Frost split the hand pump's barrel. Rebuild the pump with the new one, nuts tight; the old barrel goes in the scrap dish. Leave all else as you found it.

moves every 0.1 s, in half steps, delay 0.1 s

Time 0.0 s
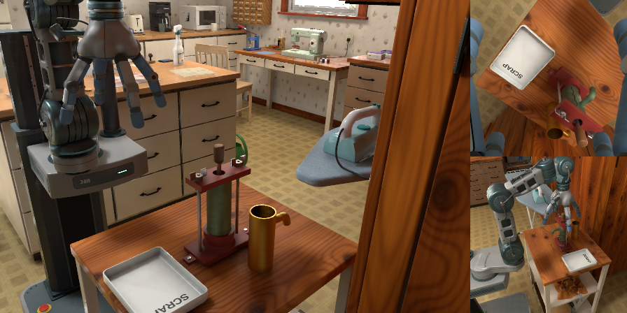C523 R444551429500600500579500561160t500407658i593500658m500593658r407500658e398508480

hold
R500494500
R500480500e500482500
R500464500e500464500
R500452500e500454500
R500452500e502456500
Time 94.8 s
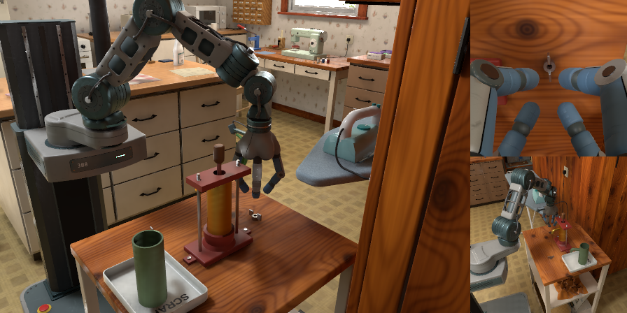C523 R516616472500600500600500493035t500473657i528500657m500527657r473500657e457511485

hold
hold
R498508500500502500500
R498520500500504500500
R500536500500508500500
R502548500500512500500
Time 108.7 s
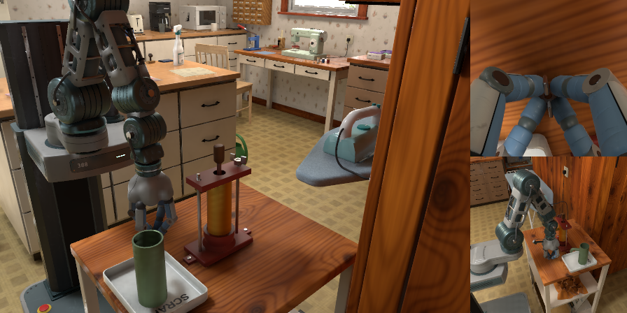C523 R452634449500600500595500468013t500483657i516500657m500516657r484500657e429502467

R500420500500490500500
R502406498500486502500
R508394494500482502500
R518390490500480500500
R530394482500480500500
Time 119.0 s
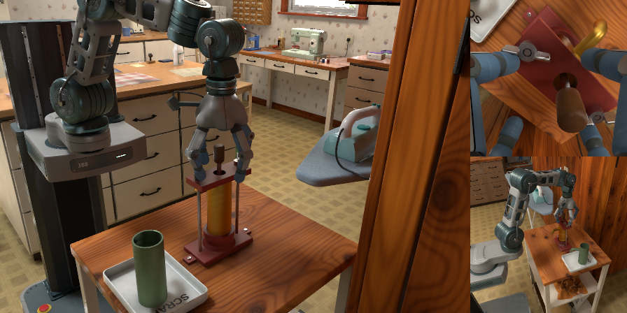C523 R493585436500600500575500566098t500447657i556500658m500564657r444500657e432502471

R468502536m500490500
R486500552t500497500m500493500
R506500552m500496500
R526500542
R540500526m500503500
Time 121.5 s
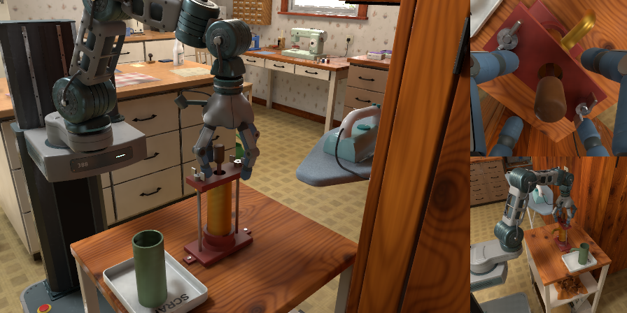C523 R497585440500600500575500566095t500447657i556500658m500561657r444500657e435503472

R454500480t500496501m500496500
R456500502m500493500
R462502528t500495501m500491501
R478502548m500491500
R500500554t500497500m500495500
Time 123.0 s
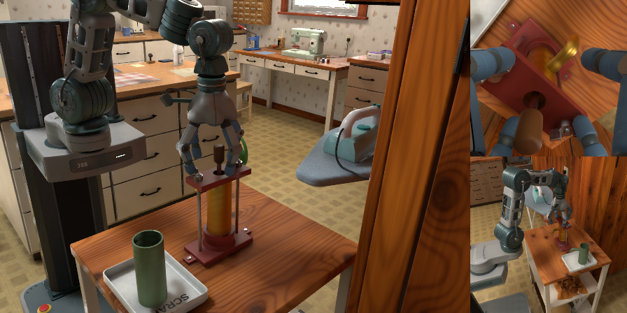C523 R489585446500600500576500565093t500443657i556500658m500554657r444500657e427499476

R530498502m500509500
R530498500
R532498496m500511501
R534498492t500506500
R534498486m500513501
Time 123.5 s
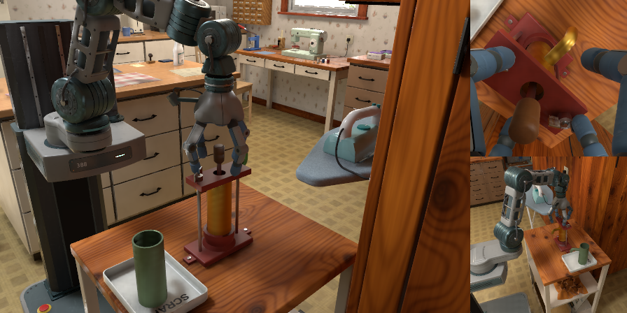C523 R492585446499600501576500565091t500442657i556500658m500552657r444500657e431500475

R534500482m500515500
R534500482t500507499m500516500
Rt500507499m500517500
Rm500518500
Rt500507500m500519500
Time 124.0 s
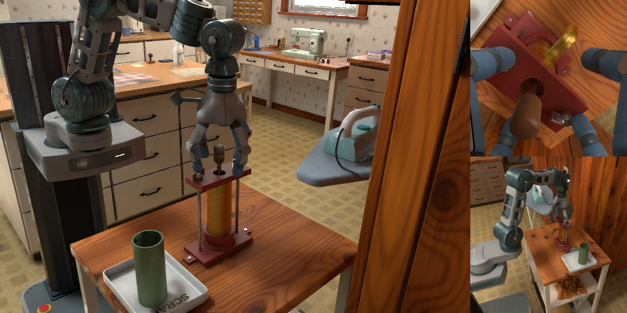C523 R493585446498600502576501565090t500442657i556500658m500552657r444500657e433501474

Rm500520500
R526500488t500507499m500521499
R514500494t500507499m500521499
R504500500m500521499
R496498506m500520499
R494492506
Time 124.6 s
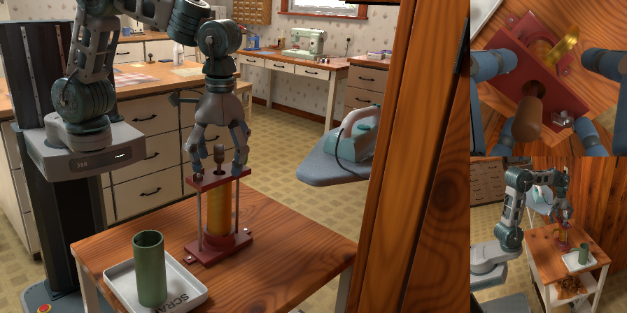C523 R492585446499600501576500565096t500445657i556500658m500560657r444500657e430500475

R494482502m500506499
R498466500500502500500t500500501m500489501
R502448500500504500500t500495501m500484501
R510436504500512500500t500494501
R518432506500526500500m500492500
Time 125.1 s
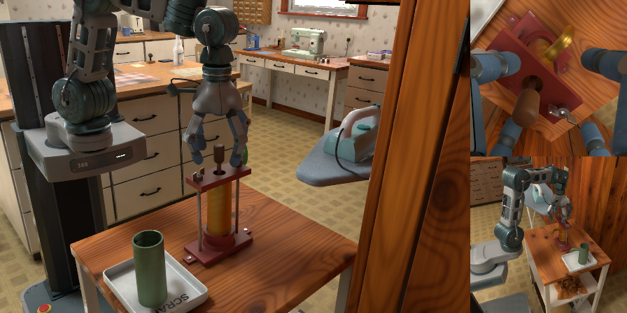C523 R492579447500600500576500565098t500448657i556500658m500565657r444500657e427499477

R530438510500534502500t500512500i488500500m500492500r512500500
R540446514500536502500t500512500m500488500
R542466514500534500500t500512500i488500500m500488500r512500500
R534492510500528500500t500513500i487500500m500488500r512500500
R524522506500526500500t500513500i487500500m500488500r512500500
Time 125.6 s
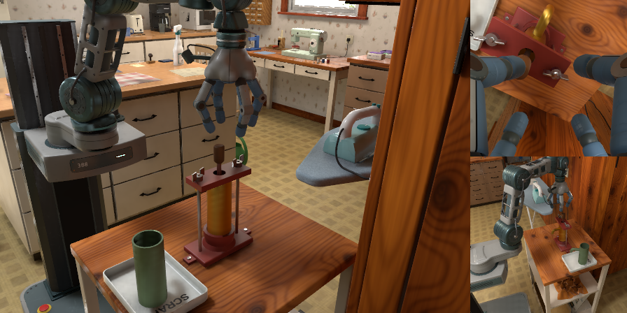C523 R499564449500600500591500542074t500456658i546500658m500549658r454500657e433500479

R514552504500530500500t500513500i487500500m500488500r512500500
R506570502500526500500t500506500i488500500m500487500r512500500
R502578502500516500500t500505500i494500500m500487500r505500500
R500570500i495500500m500494500r505500500
R500556500r501500500
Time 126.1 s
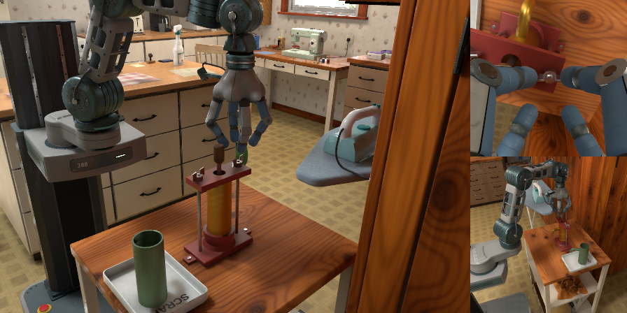C523 R503577450499600500598501521042t500471658i529500658m500532658r470500658e438502479

R500538500500500498500t500505498i492500497m500494498r508500498
R500522500t500501500i499500500m500497500r502500500
R498508500m500498500
R498502500i503500501
Rt500499500
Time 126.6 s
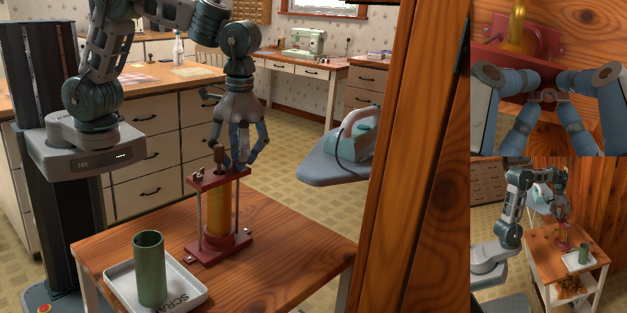C523 R503586450500600500598500520033t500475658i525500657m500526657r474500657e439502478

Rt500506500i495500500m500495500r505500500
hold
Rt500506500m500495500
Rt500506500i494500500m500495500r505500500
Rt500506500i495500500m500495500r505500500
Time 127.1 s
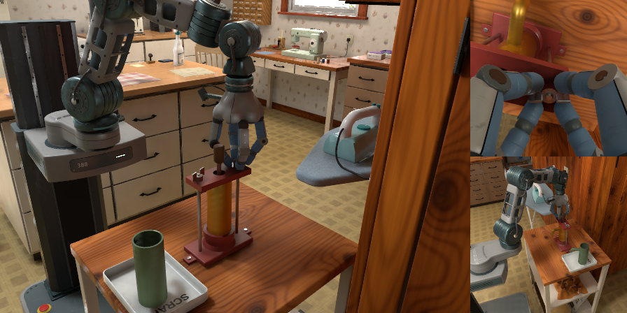C523 R503586450500600500598500520022t500480658i521500658m500521657r478500657e439502478

Rt500506500i495500500m500495500r505500500
Rt500501499i494500500m500495500r505500500
Rt500503499i498500499m500498499r501500500
Rt500517491i478500487m500477487r521500488
Rt500530480i460500468m500460469r539500470
Rt500538470i450500452m500450452r549500453
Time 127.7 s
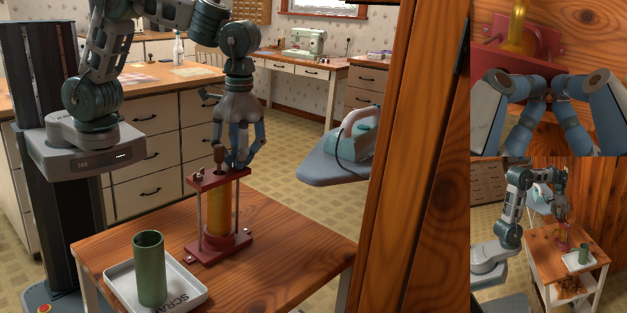C523 R503586451500600500598500520014t500485658i516500658m500518658r483500658e439502478

Rt500536471i452500454r547500455
Rt500530476i458500459m500458460r543500459
Ri457500458m500458459
hold
hold
R500506500500518500500
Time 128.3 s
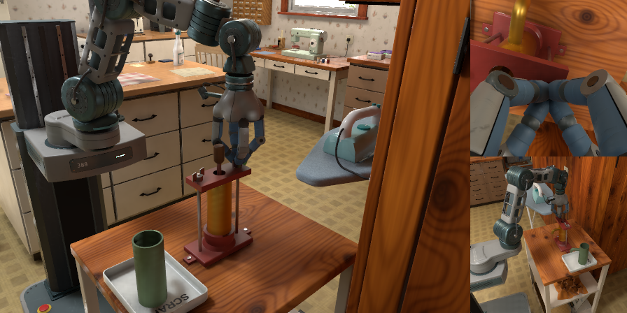C523 R503585450500600500598500520001t500491655i510500654m500511654r490500654e439502478

R500506500500536500500
R500506500500544500500
R500506500498546500500
R500506500498546500500
R500506500500544500500
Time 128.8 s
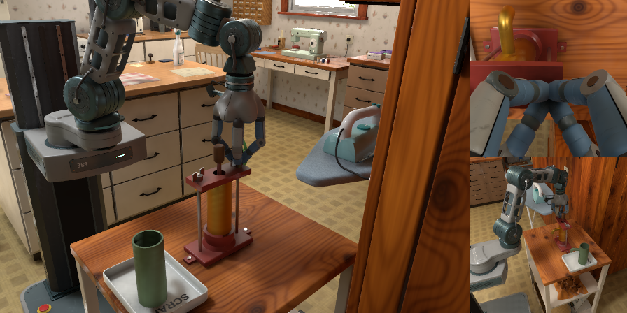C523 R503585450500600500600500490001t500491655i510500654m500511654r490500654e439502479

R500506500500530498500
hold
hold
hold
Rt500517489i475500482m500475482r524500482
R500504500t500501500i499500500m500501500r499500500
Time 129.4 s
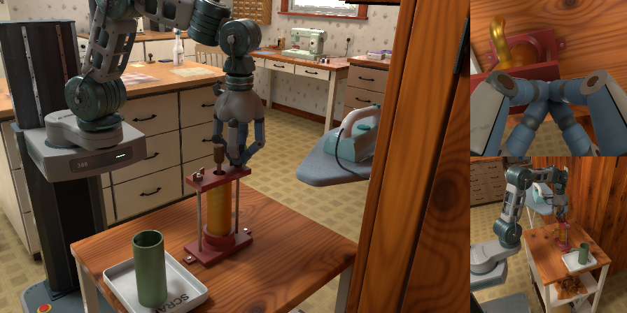C523 R503585450500600501597500475001t500491655i510500654m500510654r490500654e439502479

R500502500t500498500i502500500m500502500r498500500
R498500500t500496500i504500500m500505500r496500500
R500492500t500488500i511500500m500510500r490500500
R500480500t500486501i514500501m500513501r487500501
R500462500t500487502i514500502m500512502r487500502
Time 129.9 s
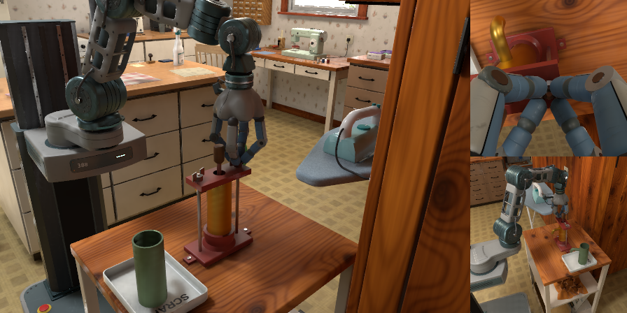C523 R503584450500600500596500474018t500482655i518500655m500518655r482500655e439502480

R498448498500498500500t500494502i507500502m500506502r494500502
R494432494500490500500t500499501i502500501
R488424490500484502500i499500501
R474434478500480502500
R462452466500478500500
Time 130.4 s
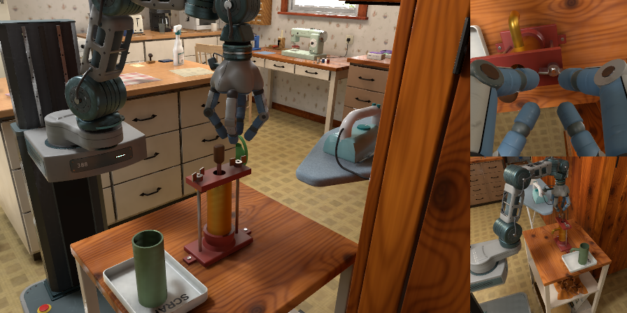C523 R501568449500600500598500481035t500473657i527500657m500527657r473500657e436500481

R446470450500476500500
R434484442500474500500
R438506446500474500500
R446526454500476500500
R462554466500480502500
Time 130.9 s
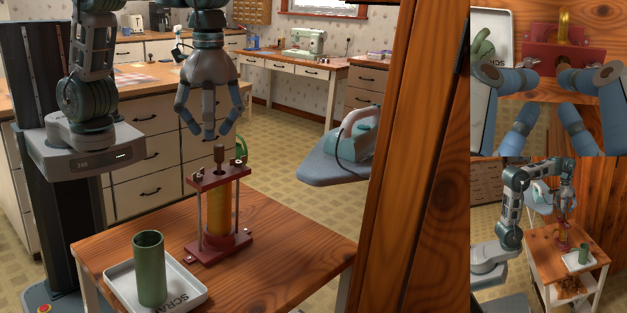C523 R487564436501600500600499504034t500474657i526500658m500527657r473500657e427499476

R476572476500482502500
R486576488
R494570496
R498554500
R500540500t500505500i495500500m500496500r504500500
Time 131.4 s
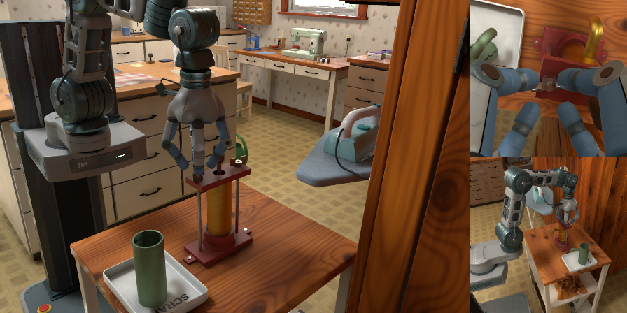C523 R482582432500600500599500514034t500474657i526500658m500527657r473500657e425499473

R500524500
R500512500t500505500i495500500m500496500r504500500
R500504500t500505500i495500500m500495500r504500500
Rt500505500i495500500r504500500
Rt500505500i495500500m500495500r504500500
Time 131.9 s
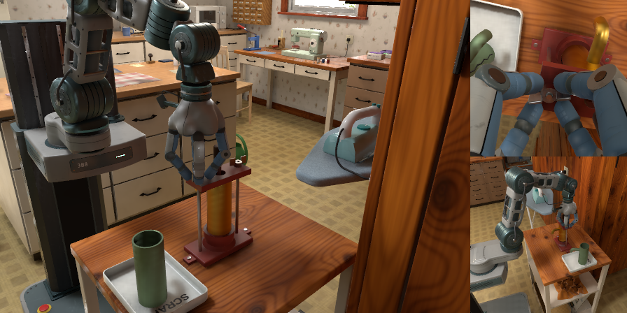C523 R482586432500600500599500514022t500480657i520500658m500521657r478500657e426500472

Rt500505500i494500500m500495500r504500500
Rt500503500i499500499m500495500r504500500
Rt500499500i500500499m500501500r502500500
Rt500514492i477500487m500479488r520500489
Rt500527482i459500471m500462472r537500473
Rt500527482i460500470m500462471r536500472
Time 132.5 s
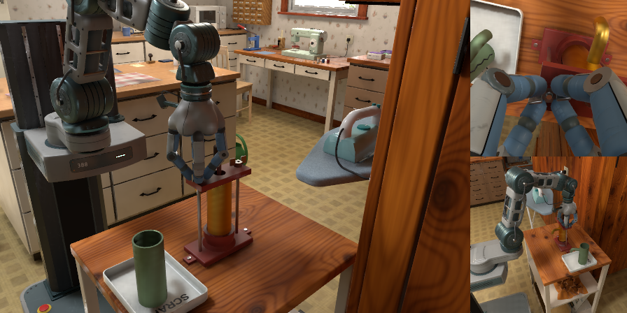C523 R482586432500600500599500514012t500485657i516500657m500516657r484500657e426500472

R500500498500508500500t500527481i460500468m500462470r537500471
R498504498500526500500i461500468r537500470
R498504498500542500500t500523484i460500467m500466472r537500469
R498504498500548500500t500524483i460500466m500465471r538500468
R498504498500548500500i459500464m500465469r539500467
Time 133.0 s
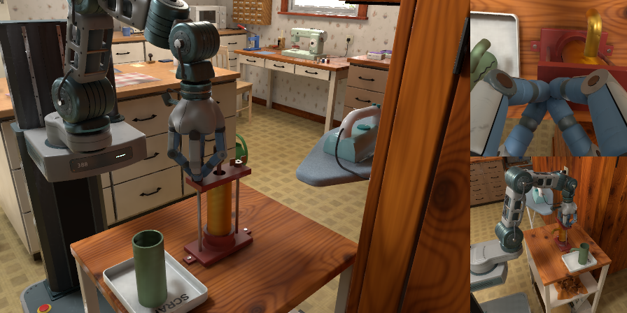C523 R482586432500600500600500495001t500490654i513500656m500510654r486500656e426499472

R498504498500548500500t500525482i458500463m500464468r539500466e500500500
R498504498500548500500t500525481i458500462m500463467r540500465
R498504498500550500500t500526481i457500461m500463466r541500464
R498504498500540500500t500527480i456500460m500462465r541500463
R498504498500524502500i456500459m500461464r542500462
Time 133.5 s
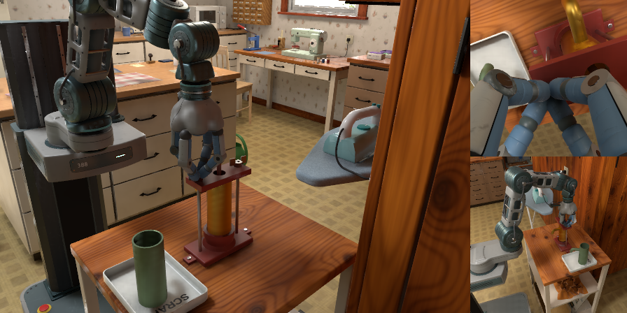C523 R482586432500600500590500457001t500490654i513500656m500510654r486500655e426499473

Rt500528479i455500458m500461463r542500461
Rt500528478i455500457m500460462r543500460
R498504498i454500456m500460461r543500459
Rt500523484i462500469m500467472r536500471
R498502498t500508495i485500491m500487492r514500492
Rt500499500i501500500m500501500r499500500
R498500498t500497500i503500500m500503500r497500500
R498496498t500494501i504500500m500506501r495500500
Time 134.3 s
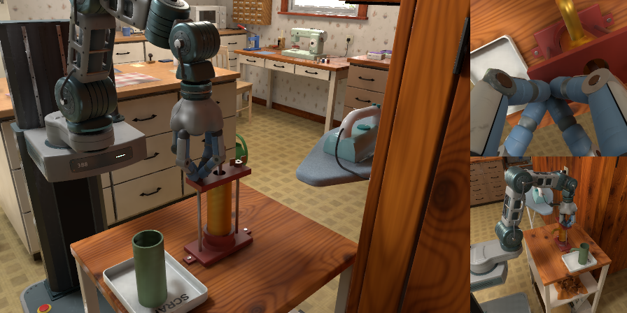C523 R482586432500600500588500452002t500490654i515500657m500510654r484500656e427499473

R498488498t500486502i511500500m500514502r490500500
R500478500t500485503i512500500m500516503r488500501
R500462500t500490502i511500500m500511502r492500501
R502448502500498500500i504500501m500504502r497500501
R506434504500494500500t500500501i500500501r501500501
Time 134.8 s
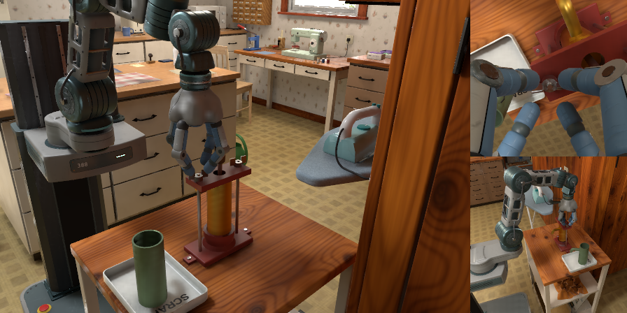C523 R482580432500600500587500451034t500473657i528500657m500526656r473500657e426499474

R512426510500490500500m500500501
R524434522500486500500i498500500r501500500
R540450536500484500500
R556470550500482500500
R566486556500482500500
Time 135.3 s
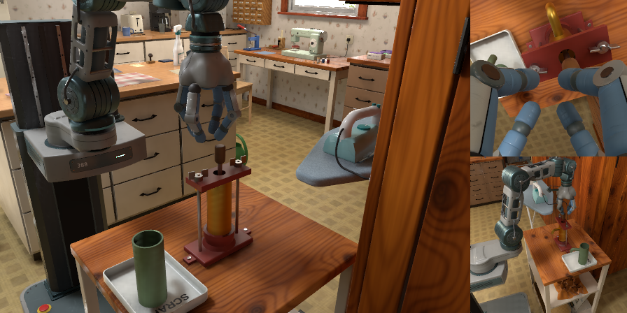C523 R488564438500600500592500461034t500474658i527500658m500526658r474500657e427498477

R562506554500484500500
R554526548500484500500
R538552534500486500500
R526572522500488500500
R514578512
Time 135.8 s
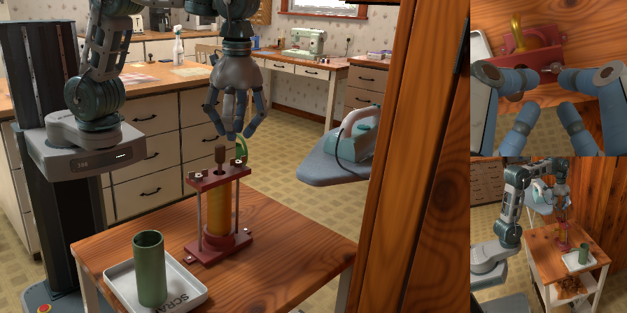C523 R502570449499600500597501474034t500474658i527500658m500526658r474500657e436501480

R504570506
R500554502500500498500
R498540500t500505500i494500500m500495500r505500500
R500524498
R500512500t500506500m500495500
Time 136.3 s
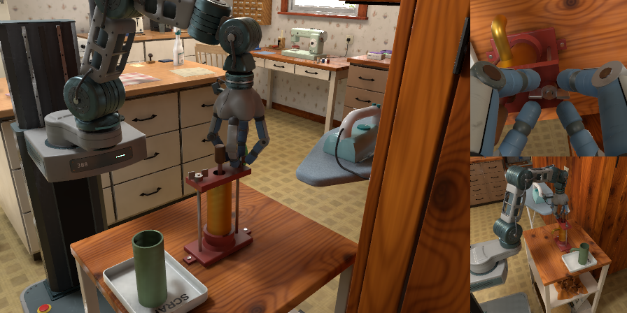C523 R503585451500600500597500476030t500476658i524500658m500525658r476500657e439502479

R500504500t500506500i494500500m500495500r505500500
Rt500505500i494500500m500495500r505500500
Rt500506500i494500500m500495500r505500500
Rt500506500i497500500m500495500r505500500
Rt500502499i497500498m500498499r501500499
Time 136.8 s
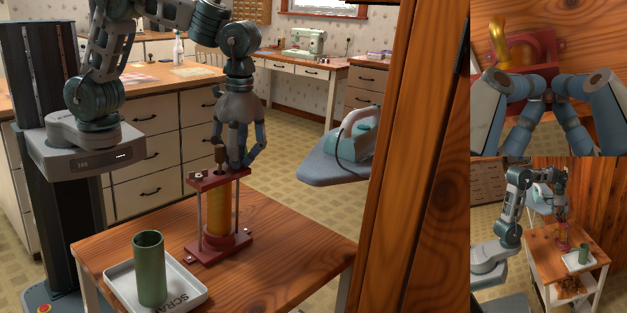C523 R503586451500600500597500476016t500483658i517500658m500519658r482500658e439502479

Rt500515490i476500485m500477486r522500487
Rt500527480i459500468m500460469r539500470
Rt500532477i454500461m500455462r544500463
Rt500531477i454500459m500454459r544500461
R500506498500508502500i460500463m500461464r538500465
R498506500500522502500i459500462m500460463r539500464
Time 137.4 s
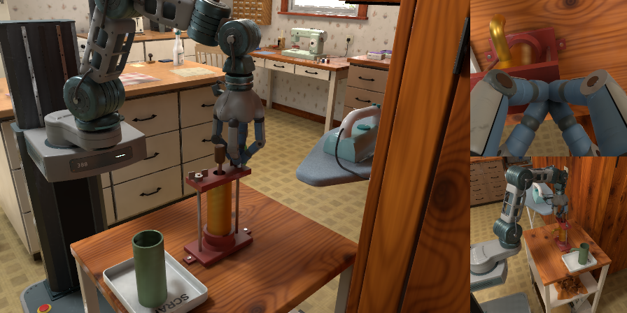C523 R503585451500600500597500476001t500490654i510500654m500510654r490500654e439502479

R498506500500534500500t500528479i459500461m500460462r540500463
R498506500500540500500t500528478i458500459m500459460r540500461
R498506500500534500500
R498506500500520502500t500529477i457500458m500458459r541500460
hold
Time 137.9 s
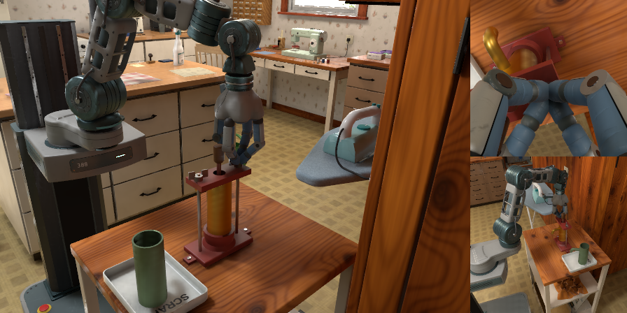C523 R503585451501600500589500454001t500490654i510500654m500510654r490500654e439502480

hold
R498504498t500528478i458500459m500459460r541500461
R498502498t500519486i468500473m500469474r531500474
Rt500500498i493500494m500493494r507500494
R498498500t500485503i514500503m500514503r486500503
R498488500t500483504i518500504m500518504r483500504
R498478500t500483504i519500504m500518504r482500504
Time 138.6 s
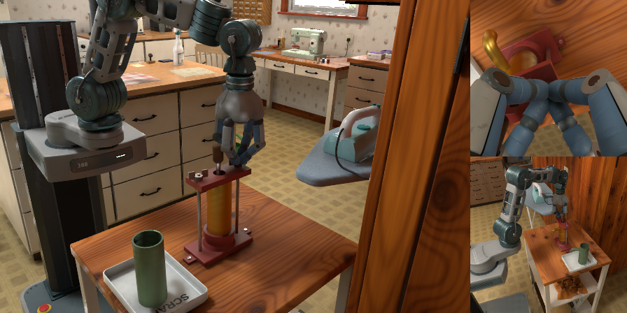C523 R503585450500600500588500452008t500486654i512500654m500513654r487500654e440502480

R500462500t500493502i511500502m500509502r486500503
R500446500t500494500i508500500m500507500r489500501
R496426500t500485500i515500500m500516500r481500500
R488414500t500474500i525500500m500527500r475500500
R470410498t500466500i534500500m500535500r469500499
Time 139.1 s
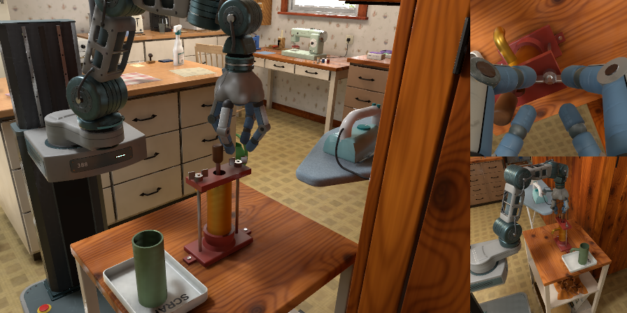C523 R502574450500600500587500451047t500467658i533500658m500532657r464500658e438501481

R452416496t500473499i528500499m500528499r475500499
R442432496t500484499i518500499m500518499
R446448498
R456464498r497500500
R468474498
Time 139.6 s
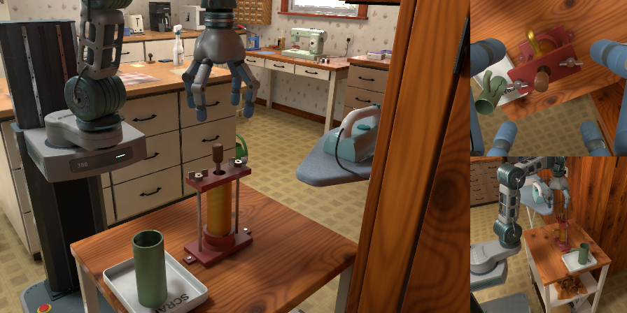C523 R491554450500600500587500451118t500431657i568500657m500568657r432500657e428497484

R480484498
R490492498
R496498500
hold
hold
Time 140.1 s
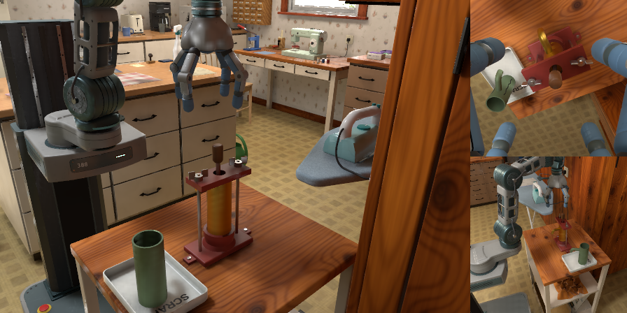C523 R486550450500600500587500451120t500431657i569500657m500569657r431500657e424496484

hold
hold
hold
hold
hold
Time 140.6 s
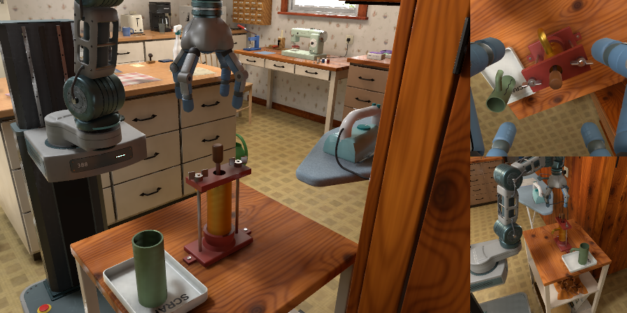C523 R486550450500600500587500451120t500431657i569500657m500569657r431500657e424496484

hold
hold
hold
hold
hold
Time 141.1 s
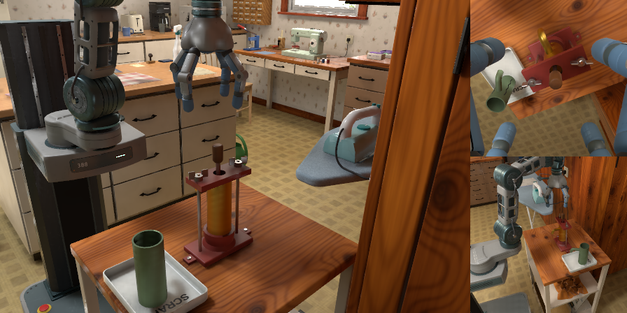C523 R486550450500600500587500451120t500431657i569500657m500569657r431500657e424496484

done
